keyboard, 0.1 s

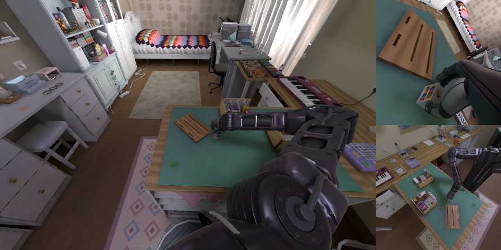R 156 528 451, 17 98 4, -28 1 96, 33, tips 12 15 104, 20 60 106, 5 60 105, -8 36 47, -18 35 43. Base. Head -38 46. Camera 602, 0 72 69, 100 0 0

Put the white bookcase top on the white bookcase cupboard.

> d8 r3 s2 e2 x14
